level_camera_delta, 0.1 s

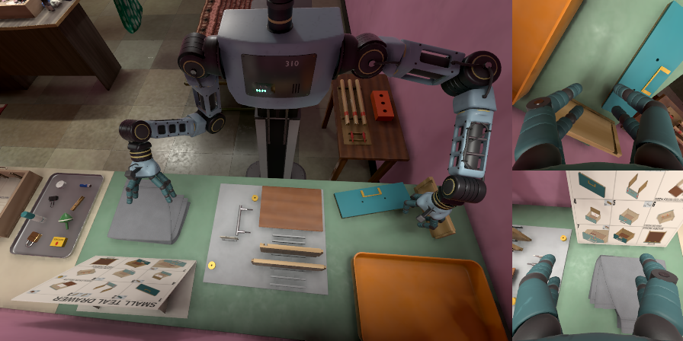R -389 687 281, 0 77 -64, -100 0 -1, 112, tips 19 -66 131, 19 66 131, -19 66 131, -19 -66 131. L 510 805 241, 1 100 0, -58 1 82, 42, tips 19 29 131, 19 -29 131, -19 -29 131, -19 29 131. Base. Camera 947, -5 88 47, 100 6 0

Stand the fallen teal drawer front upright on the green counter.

R500500500500500500500t500500500i500500500m500500500r500500500 L458511503500538501500t500500500i500500500m500500500r500500500 B500500500
